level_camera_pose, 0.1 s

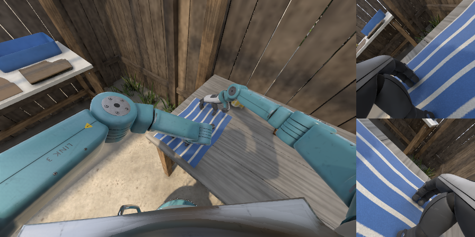R 173 579 498, -1 100 1, -76 -1 65, 63, tips 15 7 124, 21 84 125, 4 85 125. L 10 579 305, -1 100 1, 76 1 -65, 63, tips 15 -7 124, 21 -85 125, 4 -85 125. Base. Camera 1394, 0 80 60, 100 0 0
R543645374499600501424499565063t500500500i500500500m500500500 L502645326499600501576501435063t500500500i500500500m500500500 B500500500

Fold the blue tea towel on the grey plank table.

R543645374499600501424498565053t500506500i500495500m500495500 L502645326499600501576502435054t500495500i500505500m500505500
